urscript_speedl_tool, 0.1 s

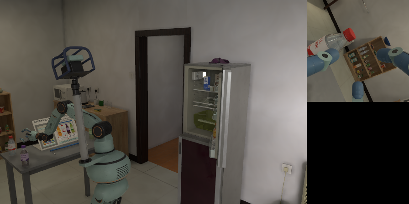R -1150 771 2157, -96 7 28, 22 -50 84, 59, tips 0 -37 146, 32 19 146, -33 19 147. Base. Camera 1761, 0 21 98, 100 0 0

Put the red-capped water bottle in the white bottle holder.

speedl(in_tool([0.018, -0.030, 0.033, 0.11, 0.02, -0.04]), a=5)
rq_move(149)
set_thumb([0.000, 0.000, 0.000])
set_index([0.000, 0.000, 0.000])
set_middle([0.000, 0.000, 0.000])
set_base([0.000, 0.000, 0.00])
